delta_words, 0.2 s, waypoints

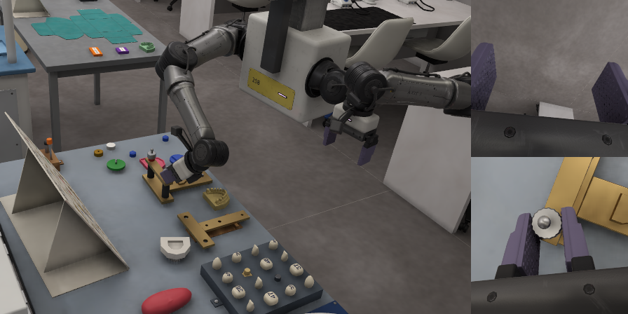R -80 849 1261, -62 70 35, 49 0 87, 24. L 345 602 1082, 0 100 0, -68 0 74, 94. Base. Camera 948, 7 52 85, 99 -13 0

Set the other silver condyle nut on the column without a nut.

R down 2 open 11 L right 0 B500500500
